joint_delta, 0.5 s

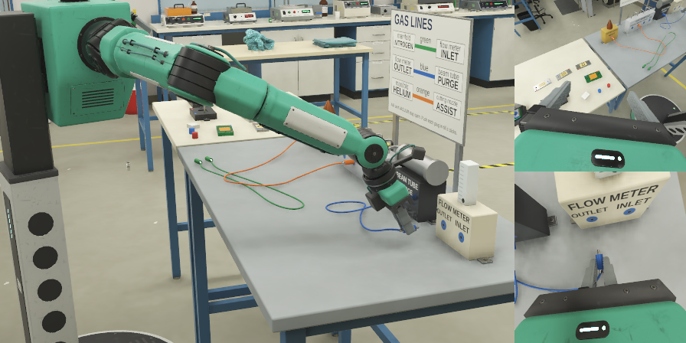R joints 32 89 -60 74 -82 35 -1, 498 -790 50, 45 -13 -88, -28 -96 0, 13. L joints -21 61 60 115 111 -88 133, 417 514 364, 57 -57 -59, -79 -58 -20, 110. Torso joints 736. Base. Camera -436 -1774 602, 48 83 -30, 86 -51 -3

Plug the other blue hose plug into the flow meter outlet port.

R551416538397461573463488 L500499501500500499500500 B500500500
